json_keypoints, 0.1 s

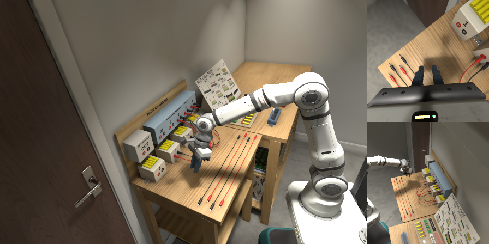R 592 -19 102, 29 19 -94, 56 -83 0, 21. Base. Camera 454 681 821, 18 -81 -55, -98 -14 -12
{"arm": {"points": [557.5, -42.5, 214.2, 580.3, -2.4, 101.5, 603.6, -36.5, 101.7]}, "base": [0.0, 0.0, 0.000]}

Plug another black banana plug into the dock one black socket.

{"arm": {"points": [546.2, -18.5, 206.0, 562.0, 24.8, 93.3, 590.6, -5.0, 93.5]}, "base": [0.1, 0.0, 0.000]}
